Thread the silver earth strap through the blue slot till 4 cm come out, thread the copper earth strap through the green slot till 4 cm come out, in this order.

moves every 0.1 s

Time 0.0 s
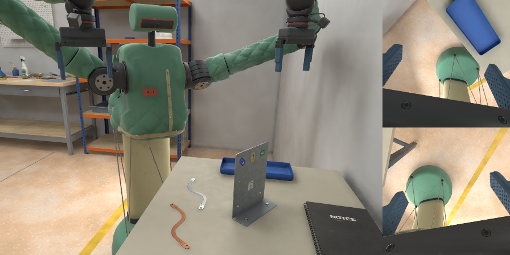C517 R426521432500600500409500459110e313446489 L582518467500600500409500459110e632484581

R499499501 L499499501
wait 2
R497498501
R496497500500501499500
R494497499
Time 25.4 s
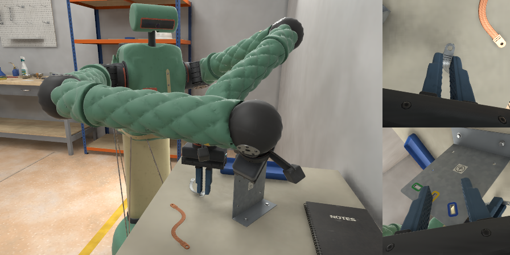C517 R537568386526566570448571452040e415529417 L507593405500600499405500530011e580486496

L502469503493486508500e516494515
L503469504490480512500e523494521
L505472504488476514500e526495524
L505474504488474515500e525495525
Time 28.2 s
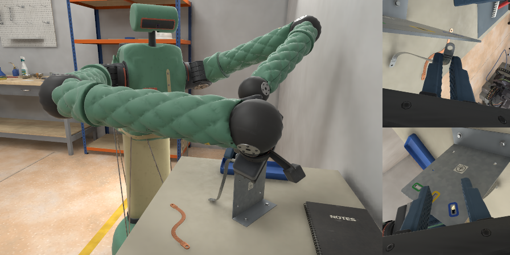C517 R537568387526566570448571452040e415529417 L522568399463569438448429452011e611481529

hold
hold
hold
hold
R499499501500500500478
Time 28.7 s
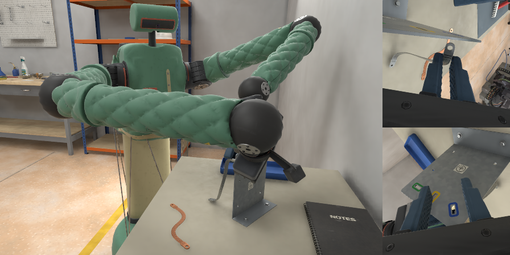C517 R537568387526566570448571452040e415529417 L522568399463569438448429453011e611481529

R498498502 L500499500
R496498504 L501499498
R495498504 L502499498
R494499504 L502498499
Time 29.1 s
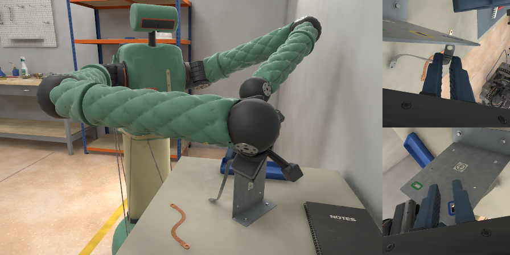C517 R537568388526566570448571452018e414529417 L523568398463569438448429453011e611482529

R494499505 L502498499
R495498505 L501498499
R495498504 L501498499
R495498505 L501498499
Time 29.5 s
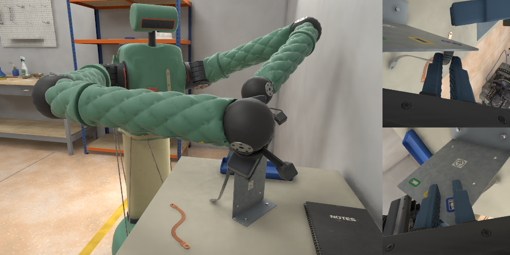C517 R535568389526566570448571452018e411529416 L524568397463569438448429452011e611483529

R495498505 L502498498
R496498504 L502498498
R496499504 L503498498
R495499505 L503498498
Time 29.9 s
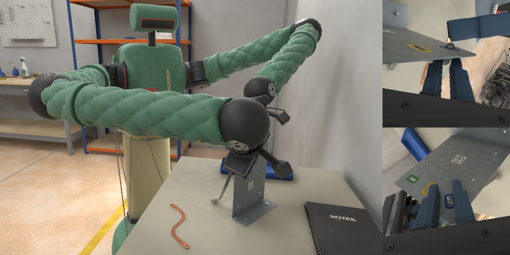C517 R533568391526566570448571452018e409529416 L526568396463569438448429453011e612484529

R495498505
R495498505
hold
hold
